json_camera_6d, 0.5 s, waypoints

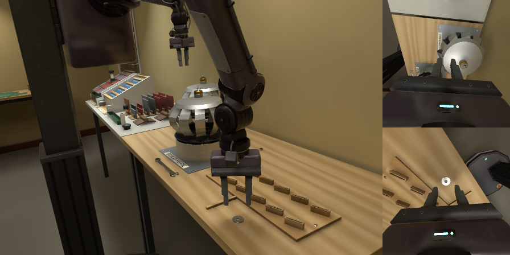R 111 173 678, 9 95 29, -99 4 15, 42. L -36 -309 1361, 8 96 28, 88 -20 42, 22. Base. Camera 1183, -8 -95 -29
{"right": {"position": [0.111, 0.173, 0.678], "rotation": [-0.130, 0.300, -0.945, -0.988, 0.044, 0.150], "gripper": 0.042}, "left": {"position": [-0.036, -0.309, 1.361], "rotation": [-0.460, -0.217, 0.861, 0.884, -0.199, 0.422], "gripper": 0.022}, "base": [0.000, 0.000, 0.000]}

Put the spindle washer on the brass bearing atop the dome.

{"right": {"position": [0.112, 0.178, 0.673], "rotation": [-0.131, 0.300, -0.945, -0.988, 0.045, 0.151], "gripper": 0.042}, "left": {"position": [-0.036, -0.309, 1.362], "rotation": [-0.460, -0.217, 0.861, 0.884, -0.199, 0.422], "gripper": 0.022}, "base": [0.000, 0.000, 0.000]}
